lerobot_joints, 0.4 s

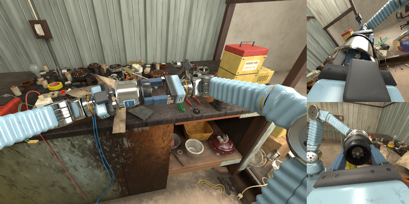R joints 6 6 9 102 70 81 56, 448 -63 188, 0 100 -2, 96 0 29, 70. L joints 16 5 32 115 88 61 -157, 445 -21 189, 16 -98 12, -78 -20 -60, 21. Torso joints 255. Camera 59 -16 416, 81 -15 -57, -18 -98 0
{"right_j1.pos": 6.4, "right_j2.pos": 6.2, "right_j3.pos": 8.8, "right_j4.pos": 102.3, "right_j5.pos": 69.6, "right_j6.pos": 80.9, "right_j7.pos": 56.4, "right_grip.pos": 74, "left_j1.pos": 16.3, "left_j2.pos": 5.5, "left_j3.pos": 31.5, "left_j4.pos": 114.9, "left_j5.pos": 87.7, "left_j6.pos": 61.1, "left_j7.pos": -157.3, "left_grip.pos": 22, "t1.pos": 255.0}

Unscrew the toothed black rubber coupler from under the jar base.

{"right_j1.pos": 5.2, "right_j2.pos": 6.3, "right_j3.pos": 9.9, "right_j4.pos": 103.5, "right_j5.pos": 70.8, "right_j6.pos": 78.9, "right_j7.pos": 55.8, "right_grip.pos": 64, "left_j1.pos": 14.1, "left_j2.pos": 8.8, "left_j3.pos": 32.5, "left_j4.pos": 109.4, "left_j5.pos": 79.7, "left_j6.pos": 61.2, "left_j7.pos": -151.0, "left_grip.pos": 12, "t1.pos": 255.1}
